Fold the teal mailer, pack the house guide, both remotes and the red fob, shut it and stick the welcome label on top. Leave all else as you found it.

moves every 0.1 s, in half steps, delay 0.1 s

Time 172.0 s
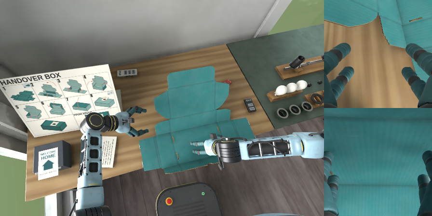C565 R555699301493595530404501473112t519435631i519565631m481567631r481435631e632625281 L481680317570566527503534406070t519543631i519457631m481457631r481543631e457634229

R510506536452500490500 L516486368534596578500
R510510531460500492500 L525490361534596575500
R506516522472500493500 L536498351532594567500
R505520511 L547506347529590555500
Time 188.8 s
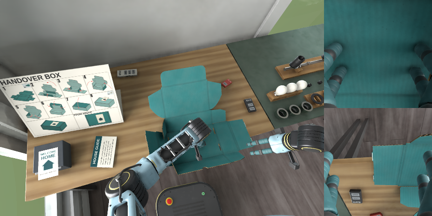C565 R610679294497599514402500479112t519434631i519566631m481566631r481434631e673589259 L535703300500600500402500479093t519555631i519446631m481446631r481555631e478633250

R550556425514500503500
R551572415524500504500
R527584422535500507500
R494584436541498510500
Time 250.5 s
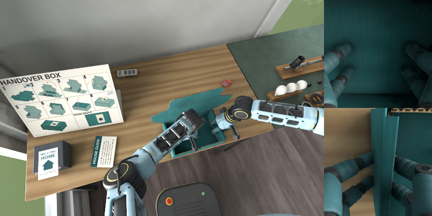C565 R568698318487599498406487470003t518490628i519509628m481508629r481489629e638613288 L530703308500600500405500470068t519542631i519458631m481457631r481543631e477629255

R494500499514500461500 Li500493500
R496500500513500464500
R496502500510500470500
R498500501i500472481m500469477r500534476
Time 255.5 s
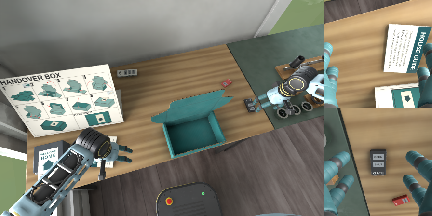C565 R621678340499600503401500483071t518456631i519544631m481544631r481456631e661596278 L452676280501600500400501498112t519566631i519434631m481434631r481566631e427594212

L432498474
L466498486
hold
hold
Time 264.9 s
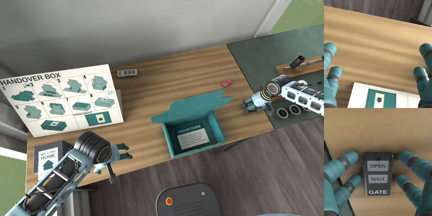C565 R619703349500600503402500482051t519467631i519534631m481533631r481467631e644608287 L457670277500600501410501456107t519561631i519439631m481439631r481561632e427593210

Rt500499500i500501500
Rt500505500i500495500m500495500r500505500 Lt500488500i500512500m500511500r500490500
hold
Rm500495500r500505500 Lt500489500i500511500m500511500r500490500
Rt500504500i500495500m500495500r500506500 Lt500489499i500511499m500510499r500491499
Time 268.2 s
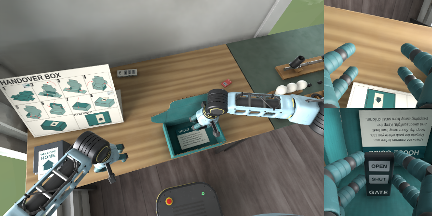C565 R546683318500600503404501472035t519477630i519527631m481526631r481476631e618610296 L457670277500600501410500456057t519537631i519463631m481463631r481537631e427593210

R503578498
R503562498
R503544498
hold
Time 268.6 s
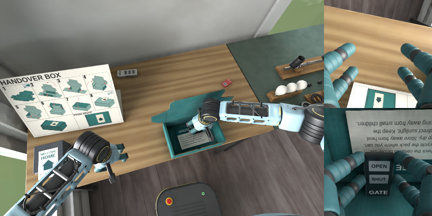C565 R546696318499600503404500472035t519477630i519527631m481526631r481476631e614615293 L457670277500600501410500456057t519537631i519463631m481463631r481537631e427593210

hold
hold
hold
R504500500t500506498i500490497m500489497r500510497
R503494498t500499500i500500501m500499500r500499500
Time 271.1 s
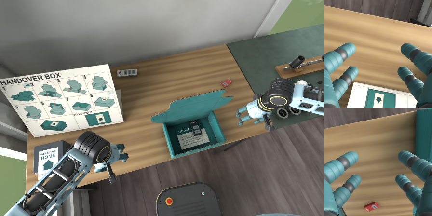C565 R593672321500600500401500489051t519467631i519534631m481533631r481467631e657596282 L457670277500600501410500456057t519537631i519463631m481463631r481537631e427593210

B502499498
B510498494
B521496488
B532493482
L501502509498500501500 B540490476
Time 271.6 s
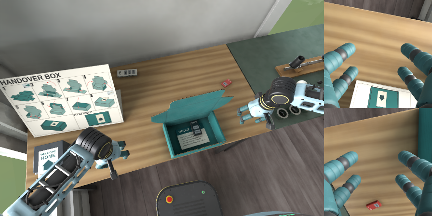C565 R595671322500600500400500490051t519467631i519534631m481533631r481467631e658596285 L458670280500600501410500457057t519537631i519463631m481463631r481537631e427593217

B547488472
B552487469
B555487468
L502498496 B555487468
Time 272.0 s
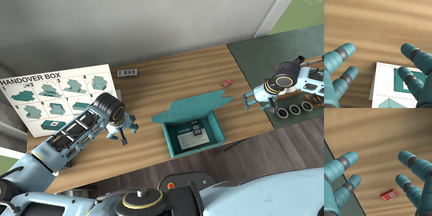C565 R604672338500600500400500497051t519467631i519534631m481533631r481467631e665596296 L464670306500600500407500463057t519537631i519463631m481463631r481537631e429593246

B552487469
B547488472
R501498494 B540490476
B532493481
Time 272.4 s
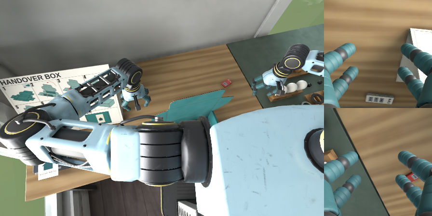C565 R618672358500600500400500507051t519467631i519534631m481533631r481467631e674596308 L476671340500600500404500473057t519537631i519463631m481463631r481537631e434593279

B521495487
B510498494
hold
hold
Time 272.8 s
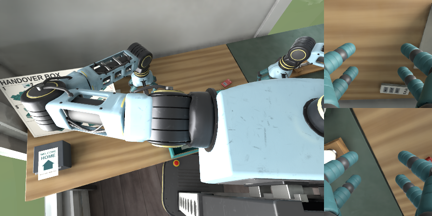C565 R625672365500600500401500511051t519467631i519534631m481533631r481467631e678596313 L483670353500600500403500477057t519537631i519463631m481463631r481537631e438592294

hold
hold
hold
hold
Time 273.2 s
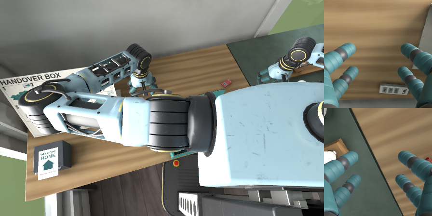C565 R625672364500600500401500511051t519467631i519534631m481533631r481467631e678596313 L482670352500600500403500477057t519537631i519463631m481463631r481537631e438593294

hold
hold
R475502506500514500500t500493501i500506500m500507500r500493500 L492504521502476499500
R451508516502528499500 L483512548503450498500
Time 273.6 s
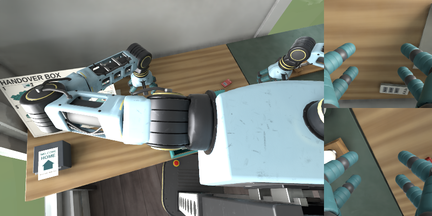C565 R625672365500600500401500511051t519467631i519534631m481533631r481467631e678596313 L482670353500600500403500477057t519537631i519463631m481463631r481537631e438593294

R422512529502544499500t500494500i500506500 L473520582506416499500
R403516536503554498500 L464528602508394498500
R390516539504560500500 L461530616509380499500
R385516538504562500500 L458532619509374499500
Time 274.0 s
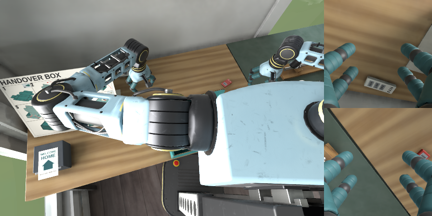C565 R617673368501600500404501527063t519460631i519539631m481539631r481461631e671600320 L479672361500600502413501450057t519537631i519463631m481463631r481537631e440599298

R385516538504564500500 L459530621511372498500
R386516537504562500500 L462530617511374498500
R398514532504556500500e404524547 L466526605509388499500
R413512527504548500500e417516537 L472522585507408500500
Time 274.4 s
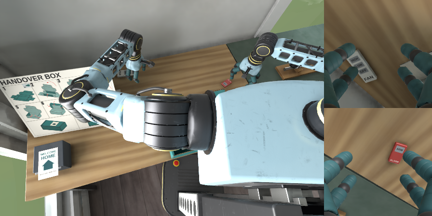C565 R597676375502600501421501561064t519460631i519540631m481540631r481460631e656607330 L472678383499600506473505404057t519537631i519463631m481463631r481537631e449610308

R443506518503532501500 L481514554506440501500
L492506526506466501500
hold
hold
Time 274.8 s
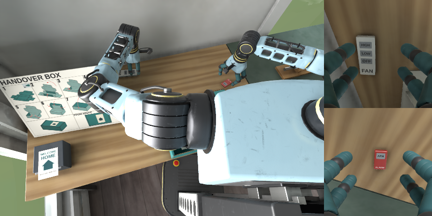C565 R585678379503600501436501577064t519460631i519540631m481540631r481460631e646609335 L468681394496600507513507401057t519537631i519463631m481463631r481537631e456614315

L502498499
hold
hold
hold
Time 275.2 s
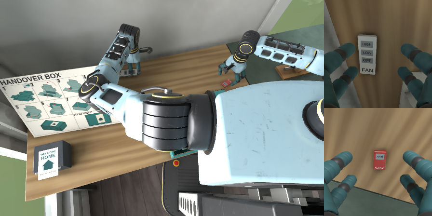C565 R585678379503600502436500577064t519460631i519540631m481540631r481460631e646609335 L468681395496600508515509402057t519537631i519463631m481463631r481537631e456615316

hold
R503498498 L502496496
hold
R503500498 L502496499
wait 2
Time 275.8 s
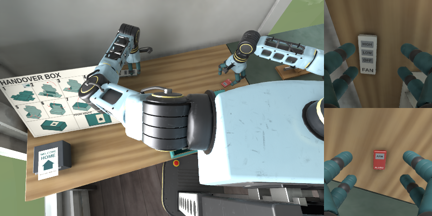C565 R585678379503600502436500577064t519460631i519540631m481540631r481460631e646609335 L468681395496600508515509402057t519537631i519463631m481463631r481537631e456614315

hold
R512520509500502500500t500506500i500494500m500494500r500506500 L483520506501502502500i500501500
R524544520500504500500t500502500i500498500m500498500r500502500 L464542517501504502500t500496499i500507499m500507499r500494499
R534568533500508500500t500506500i500491499m500491499r500509499 L449562524t500497500i500503500m500503500r500497500
R539580537503508501500t500505500i500495500m500495500r500505500 L446570531500504500500t500495499i500508499m500508499r500492499
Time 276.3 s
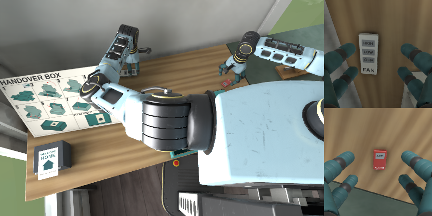C565 R586679380503600502437500577060t519462631i519538631m481538631r481462631e645610334 L466683395495600508515509402057t519537631i519463631m481463631r481537631e457615317

R536588532503506501500t500505500i500495500m500495500r500505500 L457574526t500499500i500499500m500500501r500499500
R528590523503504501500t500505500i500496500m500496500r500504500 L474570518i500499500m500499500r500501500
R517580513i500494499m500494499r500505499 L489562509
R509564504t500508499i500486498m500487498r500513498 L497550502
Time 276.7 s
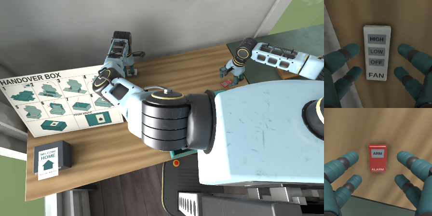C565 R592694386503600501440500580047t519468631i519532631m481532631r481469631e642614333 L458696401496600507513508401049t519533631i519468631m481468631r481532631e465617323

R504542500t500503500i500496500m500496500r500504500 L500532500
Rt500499500i500502501m500502501r500498501
Ri500506501
hold
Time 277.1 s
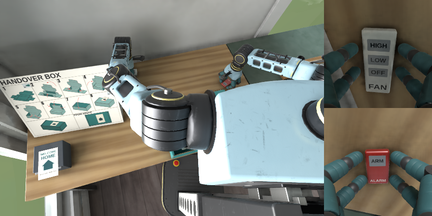C565 R593703387502600502440500580036t519473631i519525631m481525630r481475630e638617332 L457702401496600508513508401050t519533631i519467631m481467631r481534631e470618327

hold
hold
Rt500510500i500495500m500495500r500505500 L501502497496500500500t500495500i500505500m500505500r500495500
L502502496493500500500
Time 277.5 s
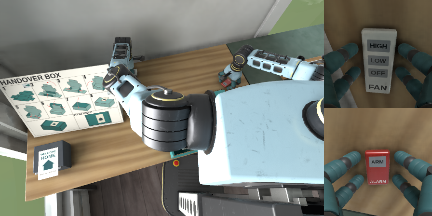C565 R593703387502600502440500580042t519471631i519528631m481528631r481472631e638617332 L457702401496600508513508401050t519533631i519467631m481467631r481534631e471618327

Rt500505500m500495500r500505500 L502502496493500500500r500495500
R502496499t500503500i500495500m500495500r500505500 L503498498t500496500i500505500m500505500r500495500
R504472495i500497499m500497499r500503499 L507480493t500496500m500505500r500495500
R512446488t500507498i500490497m500490497r500510497 L516456483503500501500t500499500i500504500
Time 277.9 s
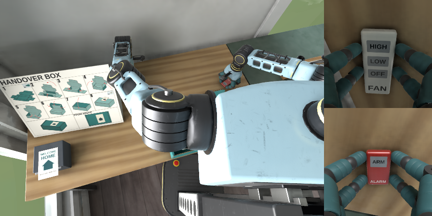C565 R593703387502600502440500580030t519478631i519524631m481523631r481477631e638617332 L457703401496600504513505401040t519528631i519472631m481472631r481528631e474616330

R524418474500494500500t500512496i500483494m500483494r500517494e562464502 L531428470506500501500t500497500i500507499m500507499r500493499
R537406461500486500500t500513495i500481493m500481493r500518493 L546410453506504501500t500492498i500514496m500514496r500485496e411492423
R560418445498464501500 L559408436504520500500t500487497i500520494m500520494r500479494
R579440433496440500500r500517494 L566418420500540500500i500519494r500480493
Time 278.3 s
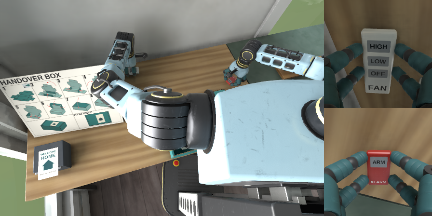C565 R595693384502600503438499579027t519480630i519523630m481522631r481479630e647613332 L461694398495600507513507401038t519528631i519474631m481473631r481527631e463617321

R594464424494422501500 L562442410497568499500
R599478421494410501500 L556462404493590500500
R596488423494410501500 L552480398491610501500r500481494
R585492429496418500500 L551488391489622502500
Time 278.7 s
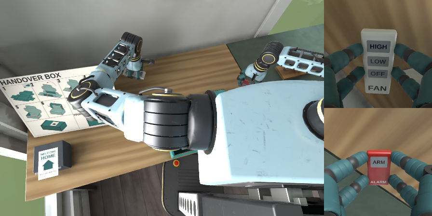C565 R608685373501600502414500551026t519480630i519523630m481522631r481479630e664607324 L471684386497600508483508402036t519527631i519474631m481474631r481526631e451613309

R560496449496442500500 L549490388489628502500
L550492390488626500500
L544492403488614500500
L537496419488594500500
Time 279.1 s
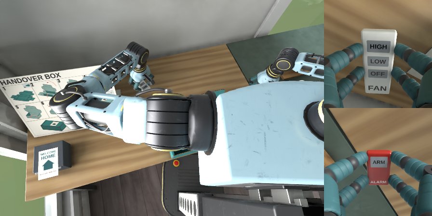C565 R619684364500600500401500516026t519480630i519523630m481522631r481479630e673602316 L480682367499600504420502440036t519527631i519474631m481474631r481526631e444606301

L523496446493562500500
L513498468496534500500
R501498497
hold
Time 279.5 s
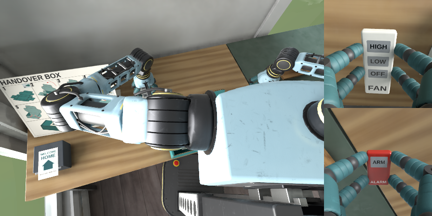C565 R620684364500600500401500515026t519480630i519523630m481522631r481479630e673602316 L483681359500600501405500470036t519527631i519474631m481474631r481526631e442603298

hold
hold
R502494499 L499494498
R501482497e499480503 L499482498e499480503
R501464497e499462503 L499462498e499462503
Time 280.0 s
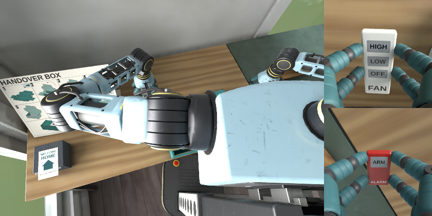C565 R620684364500600500401500516026t519480630i519523630m481522631r481479630e673602316 L483681358500600500404500472036t519527631i519474631m481474631r481526631e442603298

R501446497e501446502 L501444497e499446503
R501434497e502442499 L501434497e498440501
R501434497e500442500 L501434497e500442500
R500436500e500440500 L501436497e500442500
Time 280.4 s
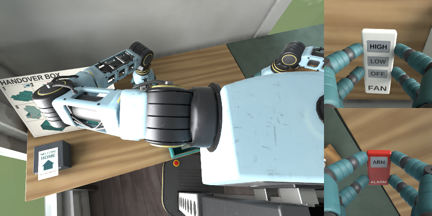C565 R620675364500600500401500516026t519480630i519523630m481522631r481479630e674595316 L483673358500600500404500472036t519527631i519474631m481474631r481526631e441596298

R500444500e498442501 L501444497e501444502
R500456500e497448502 L501456497e504452502
hold
R501490497
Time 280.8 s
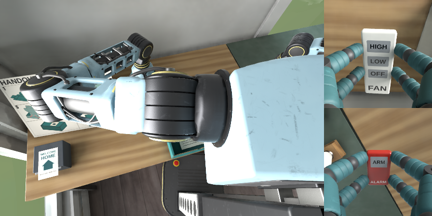C565 R620667364500600500401500516026t519480630i519523630m481522631r481479630e674586316 L483664358500600500404500472036t519527631i519474631m481474631r481526631e441586298

L502496499
hold
hold
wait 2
B495500504
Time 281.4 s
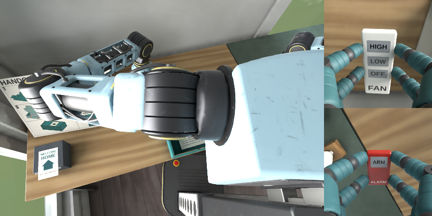C565 R620666364500600500401500516026t519480630i519523630m481522631r481479630e673584316 L483664358500600500404500472036t519527631i519474631m481474631r481526631e442585298

B484500514
B469500527
B456500539
B446500548
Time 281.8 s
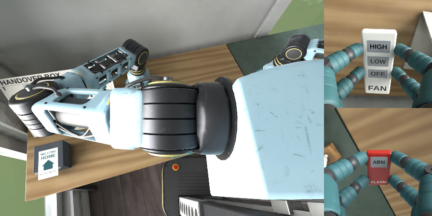C565 R614667360500600499401500510026t519480630i519523630m481522631r481479630e671584314 L478664346500600499406499467036t519527631i519474631m481474631r481526631e440584287

B440499554
B438498555
B440498553
B446499548
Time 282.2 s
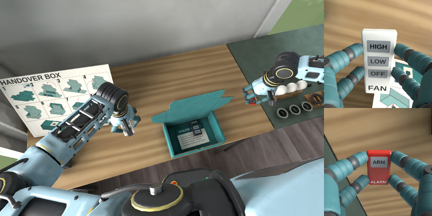C565 R600666342500600500400500497026t519480630i519523630m481522631r481479630e663584306 L467663310500600500411500454036t519527631i519474631m481474631r481526631e438584245

B456500540
B469500528
B483500515
hold
